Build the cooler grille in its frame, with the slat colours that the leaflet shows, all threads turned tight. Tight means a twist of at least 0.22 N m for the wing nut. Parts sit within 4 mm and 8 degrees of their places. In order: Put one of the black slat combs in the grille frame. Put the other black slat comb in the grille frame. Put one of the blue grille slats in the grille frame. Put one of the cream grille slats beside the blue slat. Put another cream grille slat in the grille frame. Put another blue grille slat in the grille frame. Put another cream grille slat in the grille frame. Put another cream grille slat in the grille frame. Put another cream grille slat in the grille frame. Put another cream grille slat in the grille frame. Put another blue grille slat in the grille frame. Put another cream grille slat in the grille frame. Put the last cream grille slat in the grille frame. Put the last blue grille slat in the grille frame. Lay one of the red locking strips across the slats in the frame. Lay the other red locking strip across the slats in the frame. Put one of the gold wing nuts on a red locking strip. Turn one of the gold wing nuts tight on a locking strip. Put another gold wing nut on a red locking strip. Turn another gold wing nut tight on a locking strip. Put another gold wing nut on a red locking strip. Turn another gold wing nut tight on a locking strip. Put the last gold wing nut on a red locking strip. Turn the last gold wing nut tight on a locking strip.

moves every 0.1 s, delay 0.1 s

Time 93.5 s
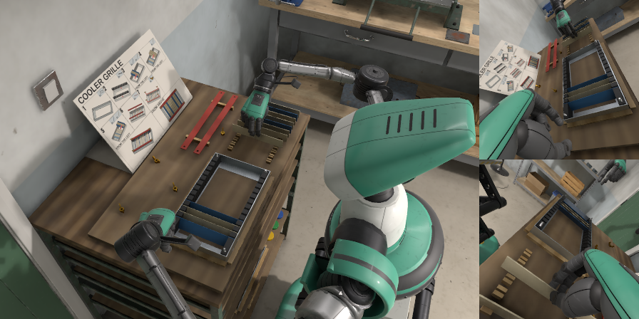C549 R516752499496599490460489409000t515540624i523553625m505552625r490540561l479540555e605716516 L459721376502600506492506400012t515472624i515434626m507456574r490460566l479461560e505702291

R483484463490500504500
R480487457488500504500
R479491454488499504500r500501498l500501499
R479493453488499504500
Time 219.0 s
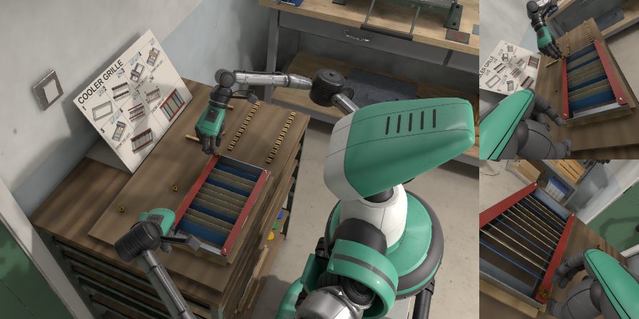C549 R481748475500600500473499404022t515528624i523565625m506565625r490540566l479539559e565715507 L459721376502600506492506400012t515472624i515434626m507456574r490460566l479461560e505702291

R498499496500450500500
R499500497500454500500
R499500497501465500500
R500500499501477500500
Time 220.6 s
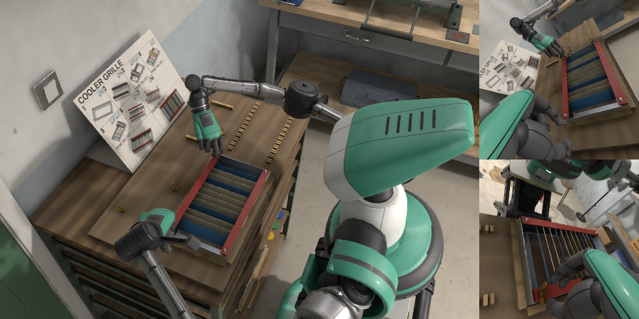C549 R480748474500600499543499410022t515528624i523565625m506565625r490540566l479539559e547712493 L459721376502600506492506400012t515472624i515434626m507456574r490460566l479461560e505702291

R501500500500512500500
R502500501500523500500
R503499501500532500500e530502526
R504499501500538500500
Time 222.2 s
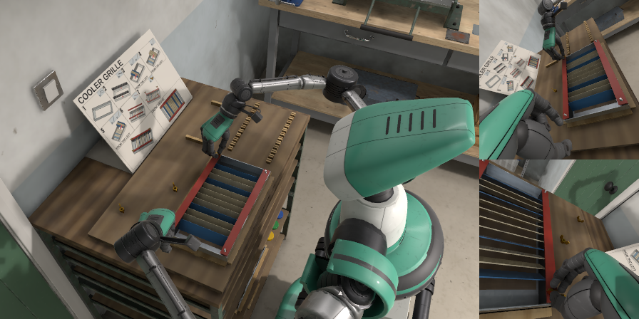C549 R483753475500600500421500439004t515538623i523558624m506557624r490540565l479540559e581715514 L459721376502600506492506400012t515472624i515434626m507456574r490460566l479461560e505702291

Rt500494502i501503501m500503501r500500501l500499501
Rt500491503m500504502l500500502
Rt500490503m500504502r500500502
Rt500495501r500500501
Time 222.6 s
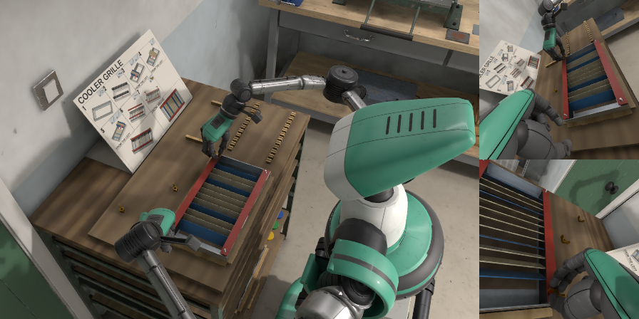C549 R483753475500600500421500439011t515534624i524559625m506560625r490540566l478539559e581715514 L459721376502600506492506400012t515472624i515434626m507456574r490460566l479461560e505702291

Rt500500499
R500500500500505500500t500502500m500500499
R500500500500515500500t500502500
R500499500500524500500e507492502
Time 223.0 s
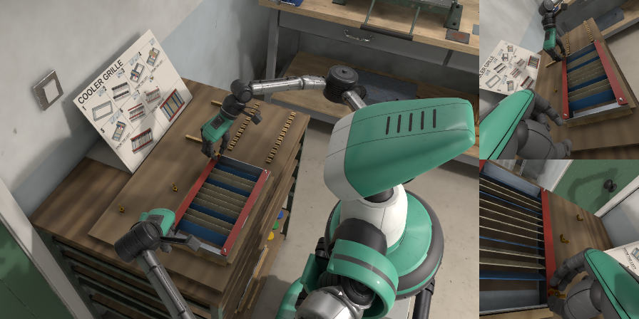C549 R483754474500600500418500443013t515533624i524560625m506561625r490540566l478539560e581715514 L459721376502600506492506400012t515472624i515434626m507456574r490460566l479461560e505702291

R499498500500530500500
R499499500500533500500
R499500499500534500500
R499500499500535501500
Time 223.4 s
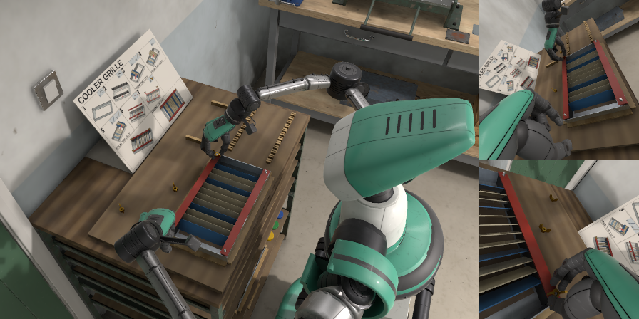C549 R483753475500600500402500482012t515533625i524560625m506561625r490540566l478539560e583712514 L459721376502600506492506400012t515472624i515434626m507456574r490460566l479461560e505702291

R499500499500535500500
R499500500500535500500m500498500e484493495
R499500501500535500500
R499500501500535500500t506503499m499495499
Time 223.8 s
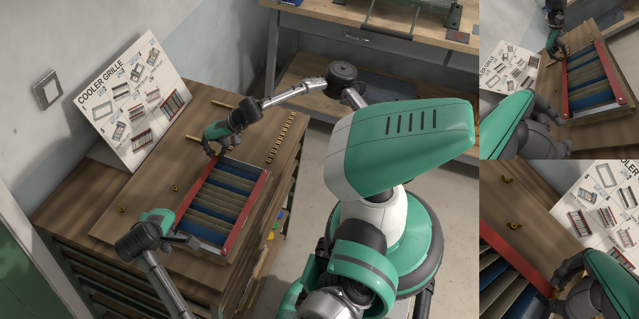C549 R482753474500600500407500536017t509530625i524560625m508564626r490540566l478539560e577710512 L459721376502600506492506400012t515472624i515434626m507456574r490460566l479461560e505702291

R500501502500535500500
R500501502500530499500t511505499m498493498
R501500502500522499500t512506500m498492498
R501500501500515499500t513506500m498492498e488495494
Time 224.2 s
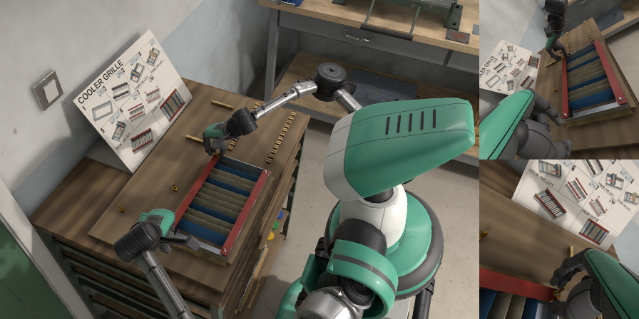C549 R482753474500600500426500567017t508530624i524560625m508564626r490540566l478539560e570709510 L459721376502600506492506400012t515472624i515434626m507456574r490460566l479461560e505702291

R501500500500513500500t515507499m498491497
R502501501500513500500t516508499
R502501500500512499500t517509498m497490496
R501499500500497500500t518509498m497489496
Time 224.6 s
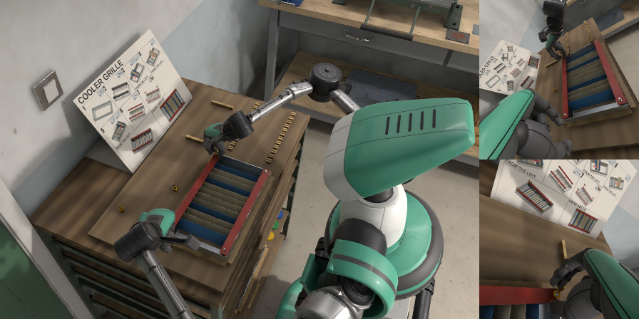C549 R482753475500600500440500580017t509530625i524560625m508564627r490540566l478539560e565708507 L459721376502600506492506400012t515472624i515434626m507456574r490460566l479461560e505702291

Rt519510498m497488496
R501499500t520511497m498488495
Rt519512497m498488495
Rt520512496m498487494
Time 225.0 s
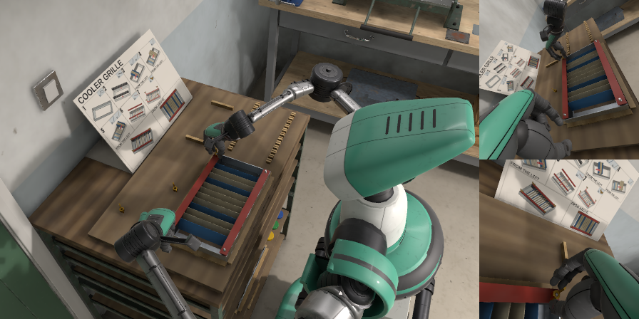C549 R482753475499600500434500575017t510530625i524560625m506563627r490540566l478539560e566708508 L459721376502600506492506400012t515472624i515434626m507456574r490460566l479461560e505702291

Rt521513496 Lt500501500i500499500
Rt521514496m499487494 Lt500507502i500491502m499500508
Rt522515496m499486494 Lt500521502i501478502m498493527
Rt522515495 Lt500532500i504469500m498467545
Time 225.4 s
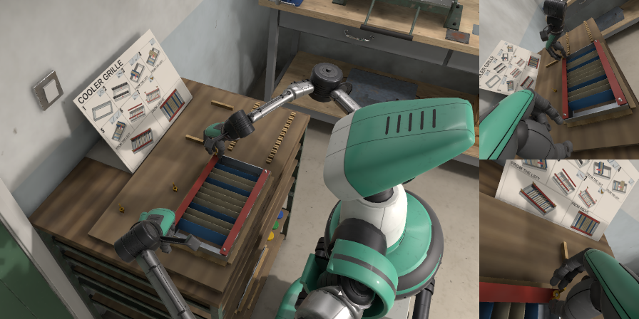C549 R482753475500600500434500575017t512530625i524560625m506563626r490540566l478539560e567708508 L459721376502600506492506400026t515481626i515423628m506456586r490460566l479461560e505702291

Rt522516495m499485493 Lt500531497i505473497m497447540
Rt522516494 Li507483496m500449520
Rt522517494 Li505493498m503469504
Rt523517494m499484493 Lm503486499
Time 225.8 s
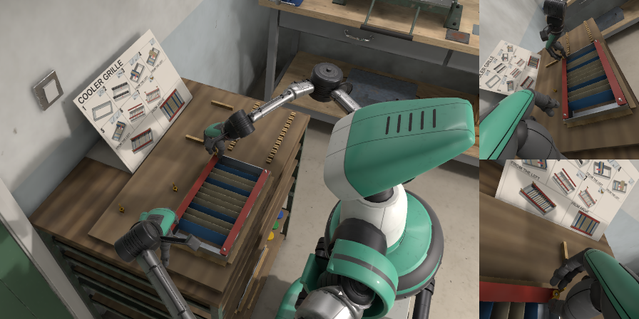C549 R482753475500600500434500575016t513530625i524560625m506563626r490540566l478539560e567708508 L459721376502600506492506400096t515511623i522398625m505399626r490460566l479461560e505702291

Rt523518493m499484492
R500500499500499500500t523514494i500504500m499488493 L499501501500498500500t500497501i501503500m500505500
R500500498500492499500t523513494i500505500m498489493 L496503505500494500500t500491501i500510500m500512500
R501500498499485499500t522512493m498490493 L491508510500487500500t500489501i500510500m500512500
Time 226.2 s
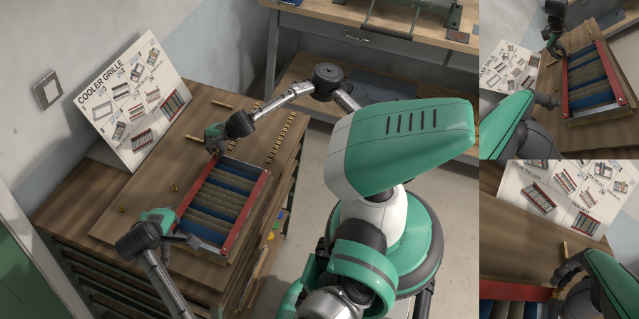C549 R482754475500600500430500571017t515531624i524564625m507563625r490540566l478539560e568709509 L458722377501600506496506400091t515508624i523402627m506401625r490460566l479461560e505702291

R500500498499482499500 L483513518499477500500t500488500i500507499m500512500
R500498498500485500500t519510494m498490494 L478517525499469500500t500489500i501508499m500512500
R499494498500492500500t516509495m498491495 L476519529499465501500t500488500i500511500m500512500
R500487498t515508497m498492496 L475521530499464501500t500487500i500511500m500512500
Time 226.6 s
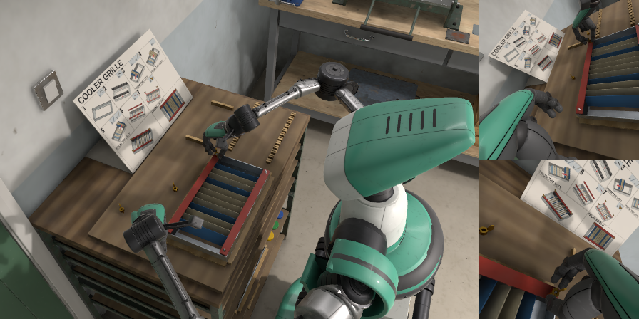C549 R483754475501600500417501555017t520532623i524565625m506563623r490540566l478539560e572710511 L451727385500600505528505404066t515495624i524413625m506414625r490460566l479461560e504702293

R501477499t512508497m499492496e500489499 L474520530500463501500t500489500i500512500m500512500e486488521
R508473502500502500500t490495503m500499500e505487501 L475520531500463501500t500490500i500512500m500512500e484485527
R519471508500503500500t483490504m501505503e515488505 L476519531499463501500t500491500i500512500m500511500e481484535
R530473513500504500500t484491503m502508504 L475520532499463500500t500490500i500506500m500505500
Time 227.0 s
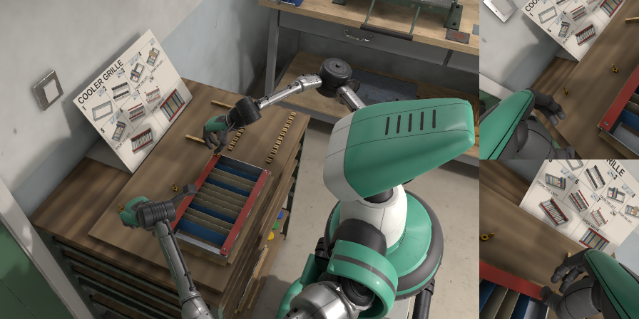C549 R484745475501600500417501556011t528535622i524565625m505558622r490540566l478539560e573706511 L440736397499600504572504431036t515481625i524428626m506430625r490460566l479461560e498697301

R539474517500505500500t491495502 L474519532499462500500t500501500i500501500m500501500
R545476519500506500500t496498501m501503501 L474520531499462501500t501495499i500505499m500504499l500500499
R548476520500507499500 L474520530499462501500t500497500i500503500m500501500l501500500e484495561
R548476519500507499500 L473520531499463500500t500494499i500503499m500502499e488498569
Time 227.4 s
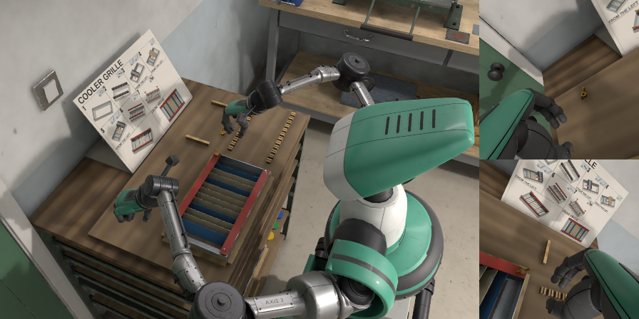C549 R503734483501600500422501563022t515528625i524565625m506565625r490540566l478539560e591704515 L428745411499600502598501482023t515474624i524435625m506435625r490460566l479461559e488693327

R546477519500506499500 L473520531499463500500t499500500i500499500m500499500e493504575
R540481517500505499500 L475520529499464500500t500499500i500499500
R527486512500504499500 L478517526500468501500
R516491506 L481514523500473501500
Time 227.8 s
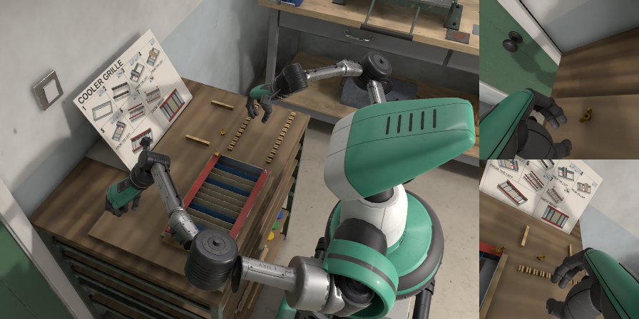C549 R518726490501600500427501569022t515528625i524565625m506565625r490540566l478539560e605704516 L418753423500600501595500531022t515472624i524435625m506435625r490459566l479461560e486697356

R509495503500501499500 L485512518500478500500
L489509513500483500500
L494505508500490500500
hold
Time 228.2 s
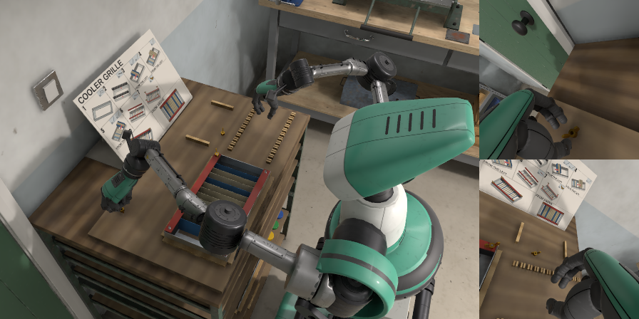C549 R521725491501600500428501569022t515528625i524565625m506565625r490540566l478539560e607704516 L413757428500600501585499552021t515471624i524435625m506435625r490459566l479461560e491704374

L500500500500499501500
hold
hold
hold
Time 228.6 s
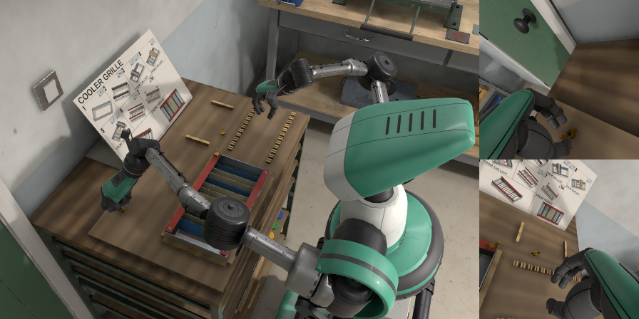C549 R521724491501600500428501569022t515528625i524565625m506565625r490540566l478539560e607704516 L413757428500600501584500554021t515471624i524435625m506435625r490459566l479461560e493706378

hold
L500500500
L500500501
L501500501
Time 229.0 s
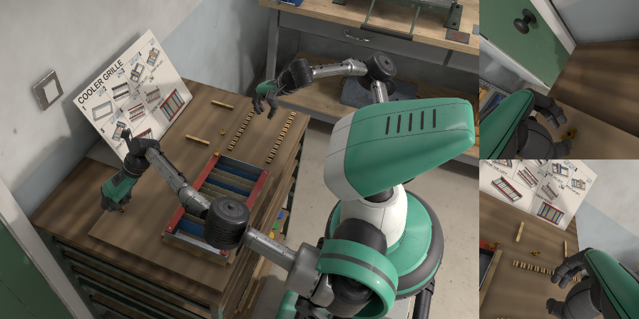C549 R521725491501600499428501569022t515528625i524565625m506565625r490540566l478539560e607704516 L413757428500600501584500554021t515471624i524435625m506435625r490459566l479461560e492706378

hold
hold
hold
L499501499
L499504498499501500500
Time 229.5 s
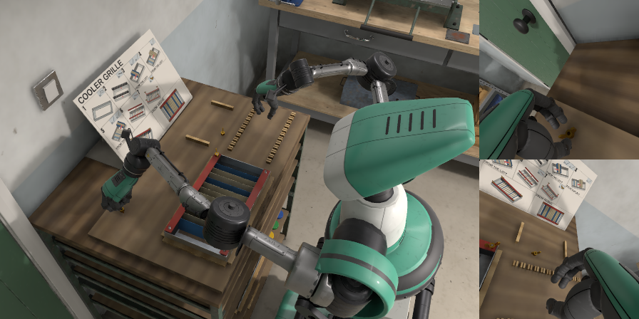C549 R521725491501600500428501569022t515528625i524565625m506565625r490540566l478539560e607704516 L413757429500600501584500554021t515471624i524435625m506435625r490459566l479461560e493706378

L499509498499502499500
L499512498500502499500
L499513499500502500500
L499511499
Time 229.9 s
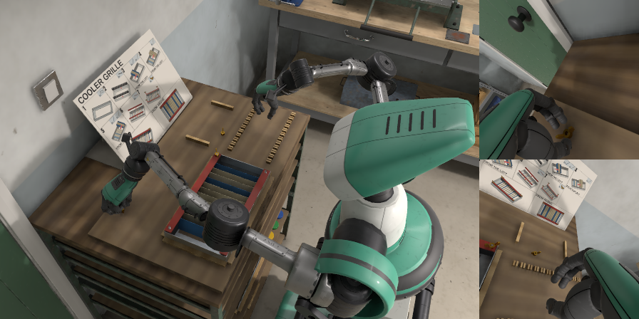C549 R521725491501600499428501569022t515528625i524565625m506565625r490540566l478539560e607704516 L412762428500600500586500551021t515471624i524435625m506435625r490459566l479461560e492708377

L500506500
hold
hold
Lt500498500i500502500m500502500
Lt500496500i500504500m500504500
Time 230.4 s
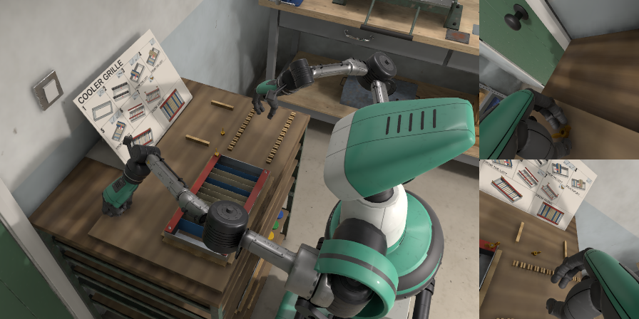C549 R521725491501600500428501569022t515528625i524565625m506565625r490540566l478539560e607704516 L412763428500600500586500551021t515471624i524435625m506435625r490459566l479461560e492709377

Li500504500m500504500
Lt500496500i500504500m500504500
Lt500496500i500504500m500504500
L500501499t500496500i500504500m500504500
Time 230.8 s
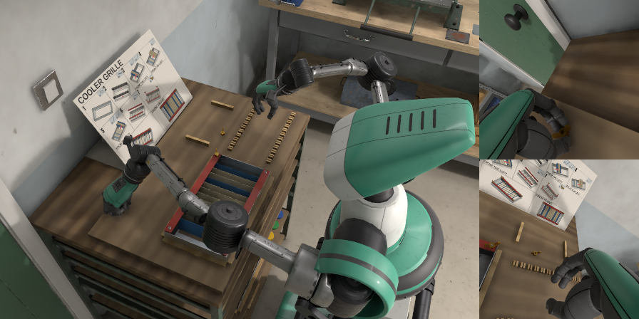C549 R521725491501600499428501569022t515528625i524565625m506565625r490540566l478539560e607704516 L412763428500600500586500551011t515467624i524440625m506440625r490459566l479461560e492709377

Lt500496500i500505500m500504500
Lt500497500i500505500m500505500
Li500501500m500501500
Lt500493498i499501499m500501499r500500499l500500499
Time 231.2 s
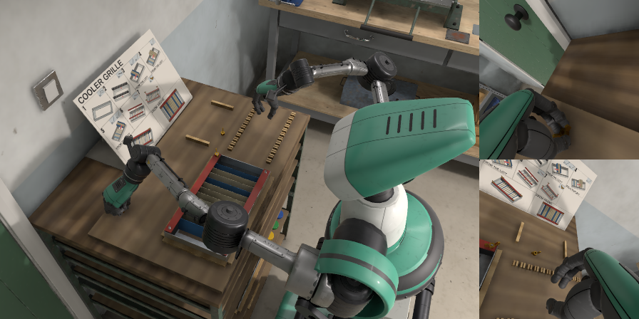C549 R521725491501600500428501569022t515528625i524565625m506565625r490540566l478539560e607704516 L412763428500600500586500551007t515466625i524444626m506444626r490459566l479461560e492709377

Lt500490496i499502498m500502498r500500497l500500497
Lm500503498
Lt500491497i499505498m500505498r500500497l501500497
Li499506499r500500497
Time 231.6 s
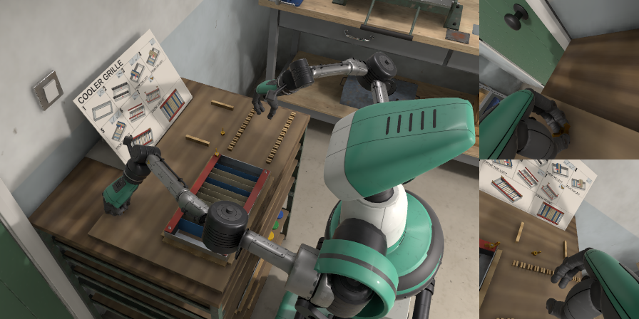C549 R521725491501600499428501569022t515528625i524565625m506565625r490540566l478539560e607704516 L412763428500600500586500551006t515464624i524443625m506443625r490460563l479461557e492709377

Ll500500498
L500500500r500500497l500500498
L500496500
L501492499500502500500r500499497l500499498
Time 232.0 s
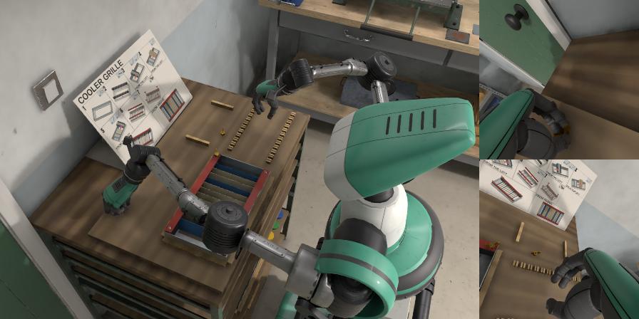C549 R521725491501600500428501569022t515528625i524565625m506565625r490540566l478539560e607704516 L412763428500600500586500551006t515465624i524444626m506443625r490460560l479461554e492709377

L505486497500509500500
L511484493500517500500e484474457
L517486489501525499500i499504498r499499499l500499498e485471442
L522490487501532499500
